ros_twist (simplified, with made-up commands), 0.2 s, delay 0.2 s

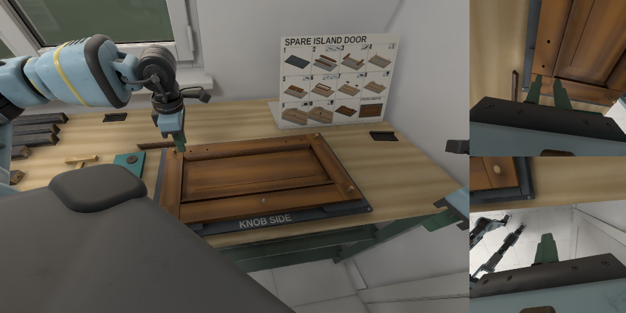R 522 -203 91, 0 1 -100, 78 -63 -1, 0. L 408 374 82, 0 0 -100, -74 -67 0, 24. Base. Head 34 49. Camera 195 44 439, 54 37 -75, 57 -82 0

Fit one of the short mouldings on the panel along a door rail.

right_twist: {linear: {x: 0.000, y: 0.000, z: 0.000}, angular: {x: 0.00, y: 0.00, z: 0.00}}
right_gripper: {position: 0.000}
left_twist: {linear: {x: -0.016, y: 0.218, z: -0.055}, angular: {x: -0.03, y: 0.00, z: 0.00}}
left_gripper: {position: 0.024}
cmd_vel: {linear: {x: 0.000, y: 0.000}, angular: {z: 0.00}}
head: {pan: 0.00, tilt: 0.00}
